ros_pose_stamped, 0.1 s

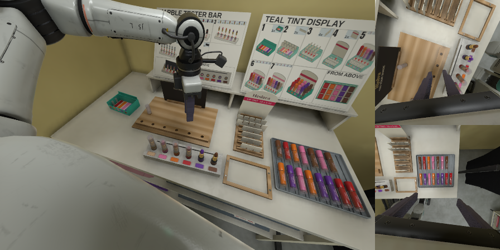R 420 -310 1131, 0 0 -100, 0 -100 0, 128. L 449 195 992, -1 -1 -100, -80 -60 1, 34. Base. Head 28 49. Camera 138 36 1335, 57 31 -76, 47 -88 0
right_pose: {position: {x: 0.4200, y: -0.3099, z: 1.1314}, orientation: {x: -1.000, y: 0.001, z: 0.000, w: 0.000}}
right_gripper: {position: 0.1280}
left_pose: {position: {x: 0.4485, y: 0.1955, z: 0.9924}, orientation: {x: 0.894, y: -0.448, z: -0.001, w: 0.004}}
left_gripper: {position: 0.0343}
base: {forward: 0.0000, left: 0.0000, turn_left: 0.000}
head: {pan: 0.489, tilt: 0.862}

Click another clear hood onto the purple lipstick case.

right_pose: {position: {x: 0.4202, y: -0.3098, z: 1.1313}, orientation: {x: -1.000, y: 0.001, z: 0.000, w: 0.000}}
left_pose: {position: {x: 0.4963, y: 0.2199, z: 0.9825}, orientation: {x: 0.925, y: -0.380, z: 0.001, w: 0.000}}
base: {forward: -0.0001, left: 0.0000, turn_left: 0.000}
